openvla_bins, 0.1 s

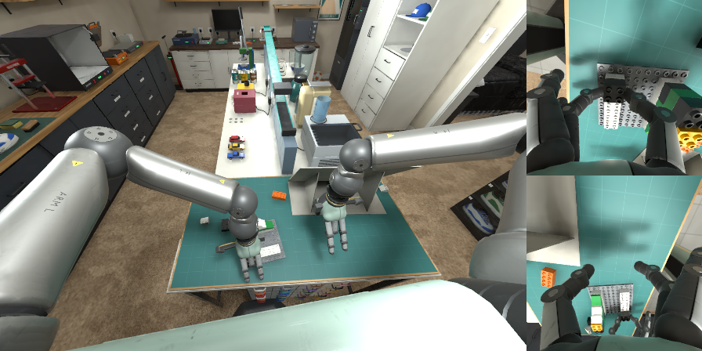R 212 165 624, 1 65 76, 23 74 -64, 59, tips 0 -39 145, 23 102 129, 0 38 146, -23 102 129. L -47 277 626, 1 66 75, -23 -73 64, 24, tips 0 22 144, 23 -77 145, 0 -20 146, -23 -81 144. Base. Camera 715, 0 -65 -76

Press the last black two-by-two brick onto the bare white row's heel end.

128 128 128 128 128 128 122 128 128 128 128 128 128 128 128 128 128 128 128 128 129 130 128 128 128 19 128 128 128 128 128 128 128 128 128 128 128 128 128 128 128
